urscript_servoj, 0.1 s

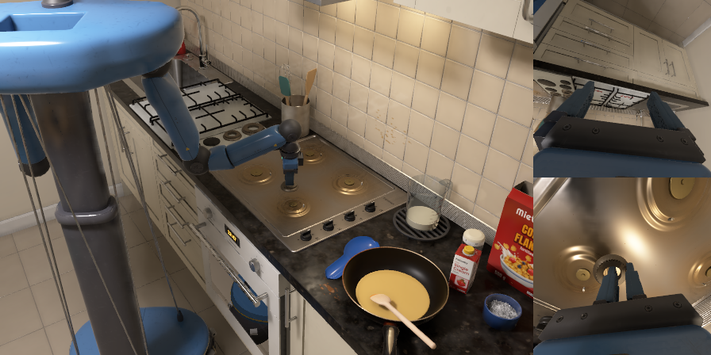R joints 88 10 103 12 -112 7, 137 -622 65, 20 0 -98, 98 0 20, 17. L joints 20 2 132 36 -110 -48, 464 223 198, 45 -42 -79, 73 68 5, 94. Torso joints 789. Base. Camera -1376 -499 1066, 84 -2 -55, -4 -100 -2
servoj([1.5400, 0.1736, 1.8060, 0.2152, -1.9608, 0.1161]) # right
rq_move(209) # right
servoj([0.3477, 0.0268, 2.3078, 0.6275, -1.9231, -0.8431]) # left
rq_move(0) # left
set_torso([0.789])
set_base([0.000, 0.000, 0.0000])

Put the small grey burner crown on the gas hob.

servoj([1.5592, 0.1924, 1.7464, 0.2085, -1.9214, 0.1260]) # right
rq_move(228) # right
servoj([0.3492, 0.0277, 2.3057, 0.6277, -1.9228, -0.8444]) # left
set_base([0.000, 0.000, -0.0002])
